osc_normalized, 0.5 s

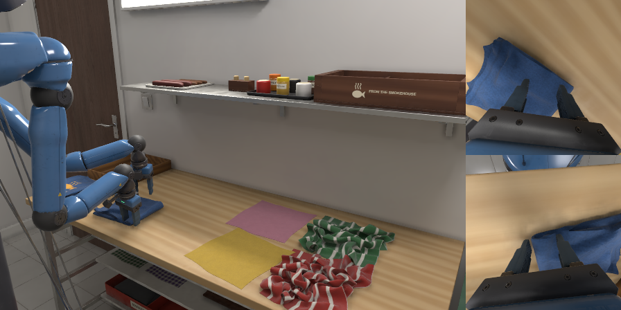R 365 -165 21, 18 15 -97, -4 99 14, 51. L 507 -99 81, 11 5 -99, 44 -90 0, 56. Base. Camera -574 -1257 724, 80 51 -30, 53 -85 -2

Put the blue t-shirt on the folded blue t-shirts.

[0.000, 0.000, 0.000, 0.000, 0.000, 0.000, -0.08, 0.097, -0.318, -0.096, 0.167, 0.001, -0.517, -0.11, 0.000, 0.000, 0.000]
